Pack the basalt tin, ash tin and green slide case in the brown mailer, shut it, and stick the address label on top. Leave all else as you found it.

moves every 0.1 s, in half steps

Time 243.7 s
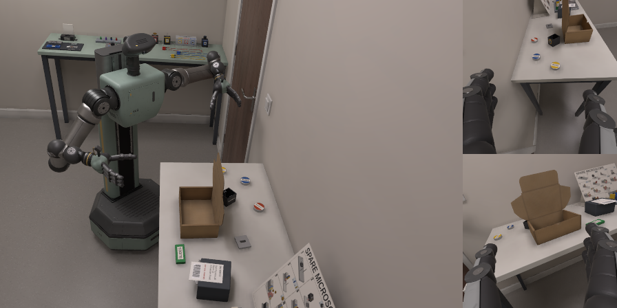C535 R419747559599507484484513402126t500425645i523574647m500574647r477574647e323794617 L521725687526549417404521483126t500576645i523426647m500426647r477426647e501731808

R498498500 L499498502
R498496500 L499496502
R499492502e500494500 L498492500e500492500
R499484502e500486502 L498486500e500486500
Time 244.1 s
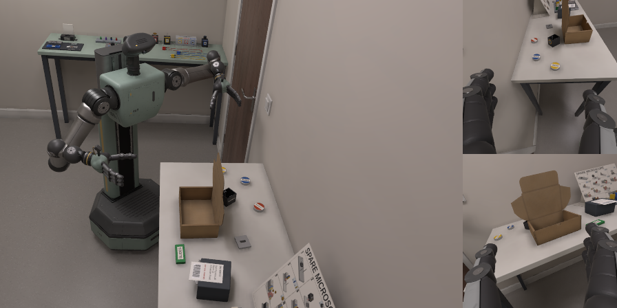C535 R419746559599507484484513402126t500425645i523574647m500574647r477574647e323793616 L521725687525549417404521483126t500576645i523426647m500426647r477426647e502730808

R498478500e500478502 L499478502e500478500
R498472500e500472500 L499472502e500472500
R499464502e500466500 L498464500e500466500
R499458502e500460500 L498458500e500458500
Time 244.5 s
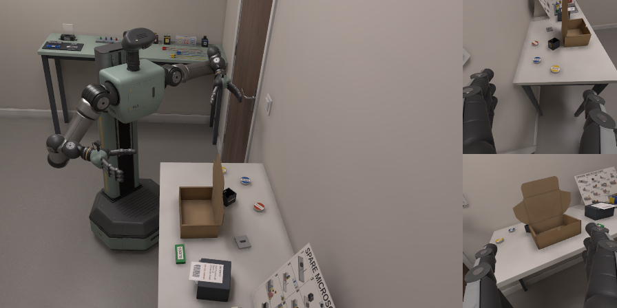C535 R419739559599507484484513402126t500425645i523574647m500574647r477574647e323787616 L521718687525549417404521483126t500576645i523426647m500426647r477426647e502724808

R498452500e501456498 L499452502e498452500
R498448500e501452494 L499446502e499448502
R499446502e499452494 L499448502e498448500
R499450502e499456496 L498452500e500452500
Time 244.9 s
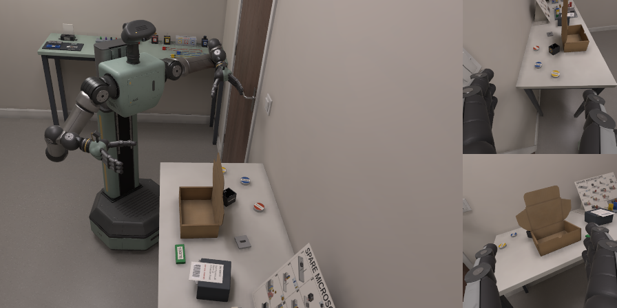C535 R419730559599507484484513402126t500425645i523574647m500574647r477574647e323777615 L521708687526549417404521483126t500576645i523426647m500426647r477426647e501713808

R498456500e500460498 L498458500e500458500
R498462500e500462502 L499462502e500462500
R499462502e500462502 L499462502e500462500
R499458502e500460500 L499456502e500458500
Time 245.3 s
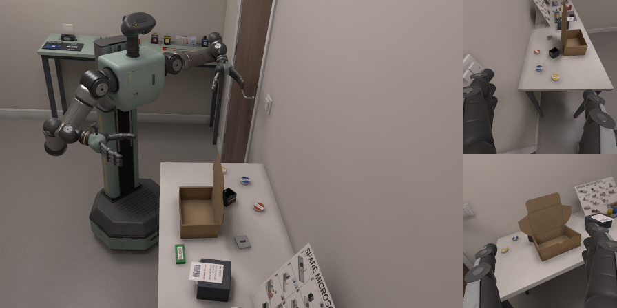C535 R419720559599507484484513402126t500425645i523574647m500574647r477574647e323768615 L521698687526549417404521483126t500576645i523426647m500426647r477426647e501704808

R498460500e500460500 L498458500e500460500
R498458500e502460500 L496458501e500458500
R499458502e502460500 L496458501e500460500
R499458502e500460500 L499460502e500460500
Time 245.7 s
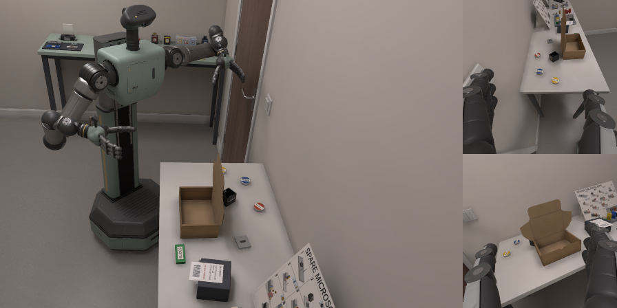C535 R419711559599507484484513402126t500425645i523574647m500574647r477574647e323759615 L521689687526549417404521483126t500576645i523426647m500426647r477426647e501695808

R498460500e500460502 L499460502e500462500
R498458500e500458500 L499456502e500458500
R499458502e500458500 L499456502e500458500
R499456502e500458498 L499456502e498456500
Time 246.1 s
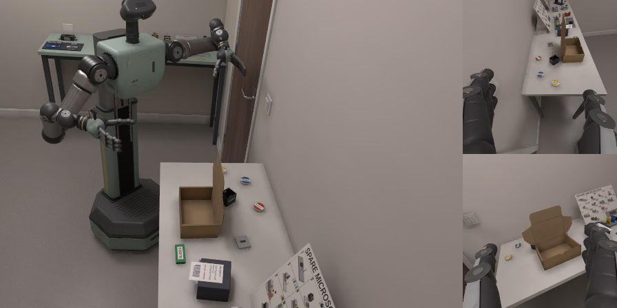C535 R420702559599507484484513402126t500425645i523574647m500574647r477574647e323750615 L521680687526549417404521483126t500576645i523426647m500426647r477426647e501687808

R499456502e500458498 L498456500e500456500
R498458500e500460500 L498460500e500458500
R498460500e502460501 L499460502e500460500
R499456502e502458500 L497458503e500458500
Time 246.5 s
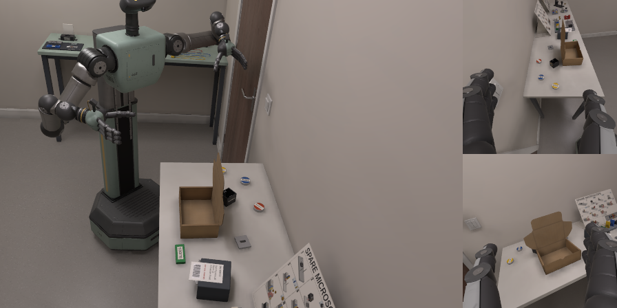C535 R419694559599507484484513402126t500425645i523574647m500574647r477574647e323741615 L521672687526549417404521483126t500576645i523426647m500426647r477426647e501677808

R499456502e500458500 L499456502e500458500
R498456500e500458500 L499456502e500456500
R498456500e500458500 L498456500e500456500
R499456502e500458500 L498456500e500456500
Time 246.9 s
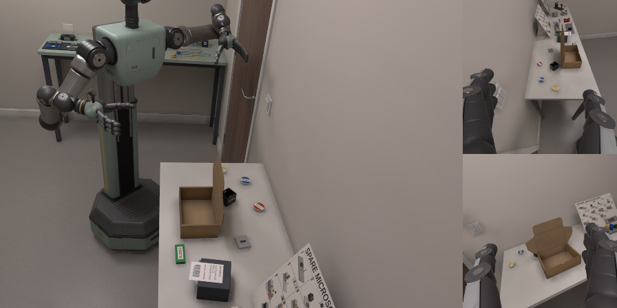C535 R420684559599507484484513402126t500425645i523574647m500574647r477574647e323732615 L521663687525549417404521483126t500576645i523426647m500426647r477426647e501668808

R499456502e500458500 L499456502e500456500
R497456503e500458500 L497456503e500458500
R497456503e500458500 L497458503e500458500
R498458500e500458500 L499458502e500458500
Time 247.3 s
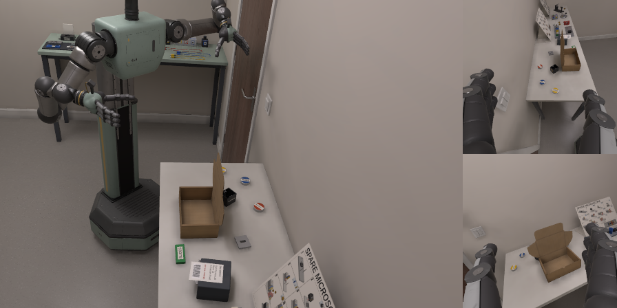C535 R419674559599507484484513402126t500425645i523574647m500574647r477574647e323723615 L521653687526549417404521483126t500576645i523426647m500426647r477426647e501659808

R498456500e500458500 L498456500e500456500
R498458500e500458500 L498458500e500458500
R499458502e500460500 L499458502e500458500
R499458502e502460500 L499458502e500460500
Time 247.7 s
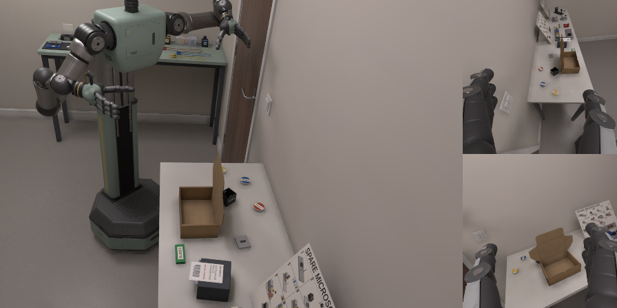C535 R420665559599507484484513402126t500425645i523574647m500574647r477574647e323713615 L521643687526549417404521483126t500576645i523426647m500426647r477426647e501650808

R499456502e502460500 L497456503e500458500
R499458502e500458500 L497458503e500458500
R499464502e499462504 L499464502e500464500
R496470501e502466508 L498470500e501472498
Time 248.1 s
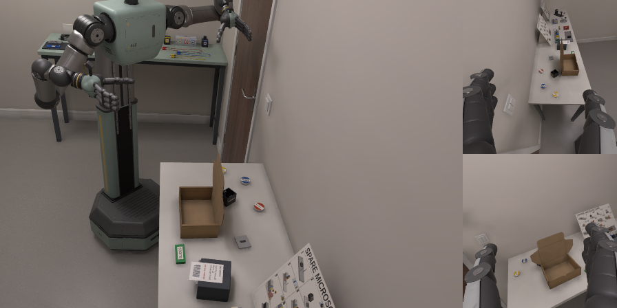C535 R420658559599507484484513402126t500425645i523574647m500574647r477574647e323705616 L521636687526549417404521483126t500576645i523426647m500426647r477426647e501641808

R496478501e501474506 L498478500e501480498
R499484502e500484502 L499484502e500486500
hold
hold
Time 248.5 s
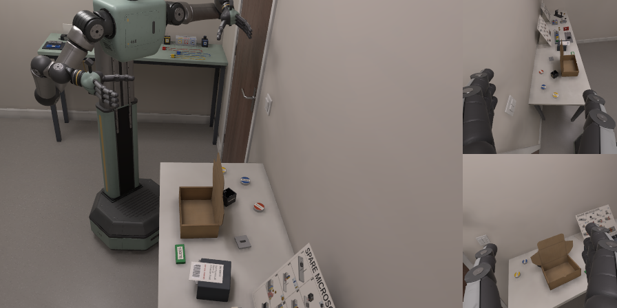C535 R420655559599507484484513402126t500425645i523574647m500574647r477574647e323701617 L521633687525549417404521483126t500576645i523426647m500426647r477426647e502639808

hold
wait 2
B501494503
B502486508
B504477514
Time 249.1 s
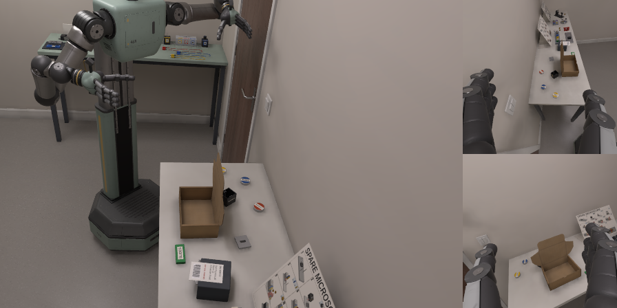C535 R421654559599507485485513402126t500425645i523574647m500574647r477574647e323701614 L521633687526549417404521482126t500576645i523426647m500426647r477426647e499639807

B506469518
B508461522
B509454527
B510448531
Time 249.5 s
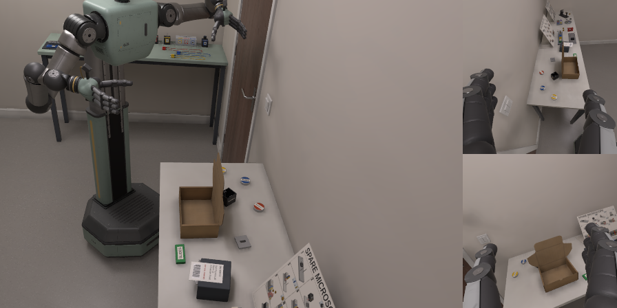C535 R422654548599507491490513401126t500425645i523574647m500574647r477574647e322701595 L515633682531549419405521477126t500576645i523426647m500426647r477426647e485638800

R498498500 B511443533
B512439535
B513436538
B513434540
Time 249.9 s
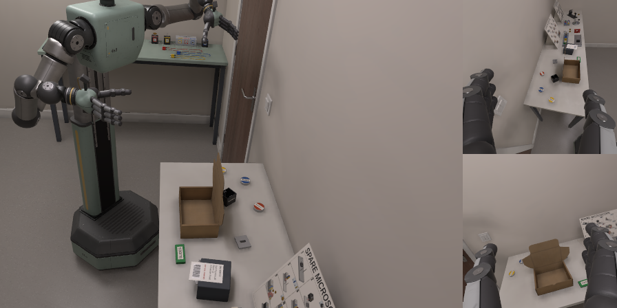C535 R426654530600507501500513401126t500425645i523574647m500574647r477574647e322701565 L505633673539549422408521467126t500576645i523426647m500426647r477426647e462638786

B513433540
B514432539
B514434538
B513436538
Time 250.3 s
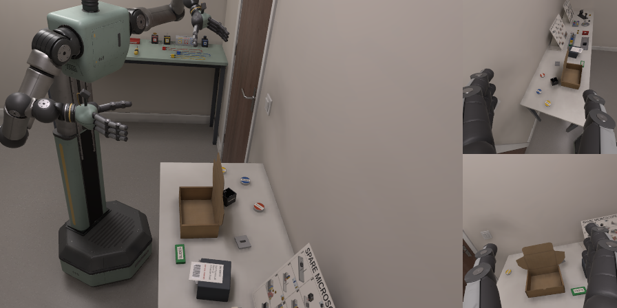C535 R435654506599507515514513402126t500425645i523574647m500574647r477574647e326701532 L493633658549549428413521455126t500576645i523426647m500426647r477426647e439638768

B512440536
B511444533
B509449530
B508456526
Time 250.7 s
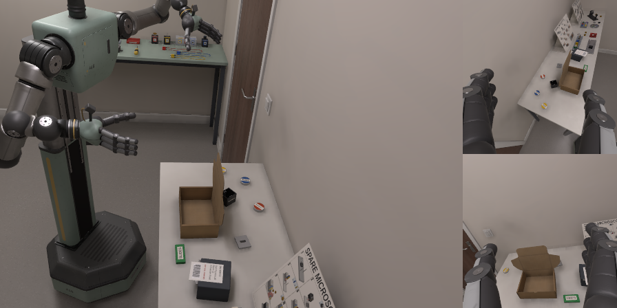C535 R444655489597507525524514404126t500425645i523574647m500574647r477574647e333701504 L486633647556549434418521446126t500576645i523426647m500426647r477426647e421638751

B507463522
B506471517
B504478513
B502487508
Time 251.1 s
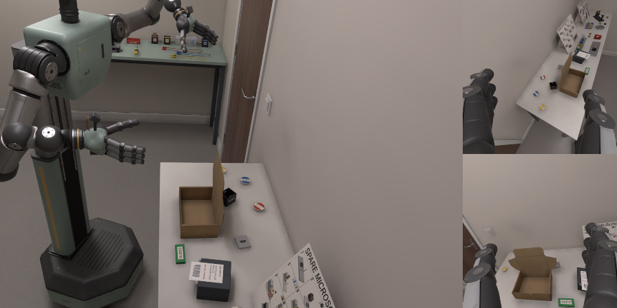C535 R449655481595507530529514405126t500425645i523574647m500574647r477574647e338701490 L483633640560549437422521442126t500576645i523426647m500426647r477426647e412639741

B501494504
B503494504
B508487509
B514477517
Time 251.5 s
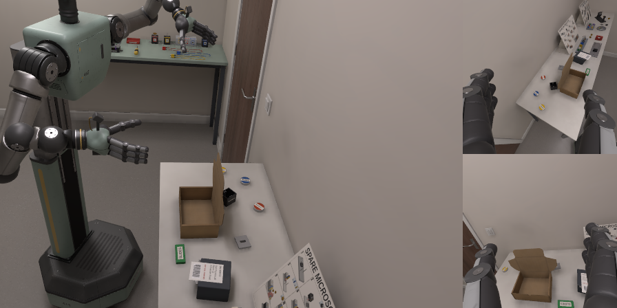C535 R451654481595507531530513406126t500425645i523574647m500574647r477574647e340701485 L483633641561549438422521441126t500576645i523426647m500426647r477426647e410638738

B519467523
B524459528
B528453532
B531448537
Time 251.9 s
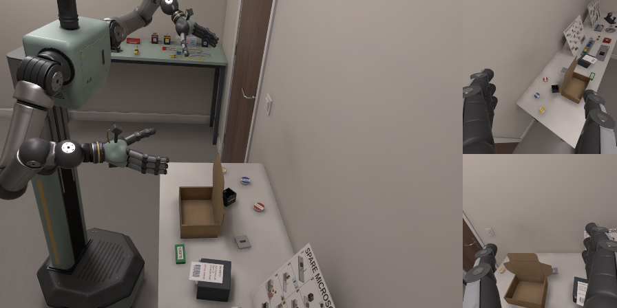C535 R465654471592507538537513408126t500425645i523574647m500574647r477574647e356701466 L485633633565549442427521435126t500576645i523426647m500426647r477426647e404637723

B533445539
B535443541
B535444541
B533446540
